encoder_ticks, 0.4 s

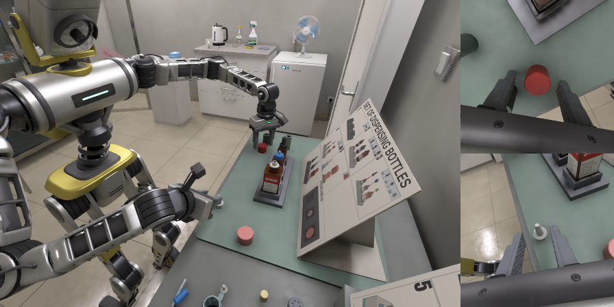R joints 38 24 -40 99 -99 70 -43, 445 20 81, 3 82 -57, 100 -4 0, 36. L joints 74 68 -81 91 -96 84 -15, 448 399 43, 0 -1 -100, -61 -79 0, 58. Torso joints 440. Camera 700 -344 525, -39 73 -56, 88 47 0
2482,2320,1591,3175,920,2848,1560,36,2892,2823,1126,3081,959,3006,1878,58,440

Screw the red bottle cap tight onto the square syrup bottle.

2482,2319,1591,3174,920,2848,1560,36,2868,2816,1118,3069,950,2976,1875,18,440
